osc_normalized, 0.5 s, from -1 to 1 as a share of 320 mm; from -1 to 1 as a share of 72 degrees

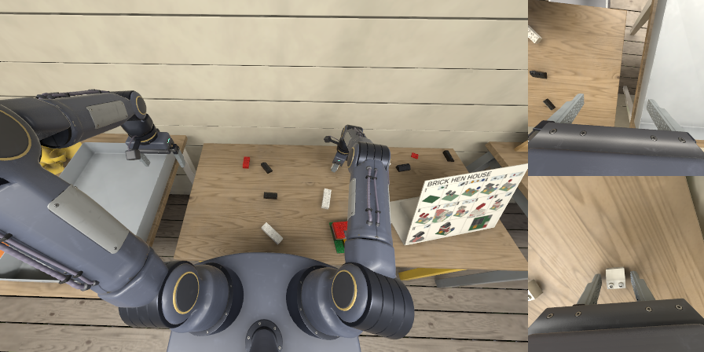R 653 -350 20, 0 0 -100, 89 -45 0, 50. L 437 344 307, 0 0 -100, 0 100 0, 110. Base. Camera 44 2 835, 55 1 -84, 2 -100 0

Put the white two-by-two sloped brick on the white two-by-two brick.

[0.001, -0.001, -0.001, 0.005, 0.001, 0.000, 1.00, 0.000, 0.000, 0.000, 0.000, 0.000, 0.000, -1.00, 0.000, 0.000, 0.000]
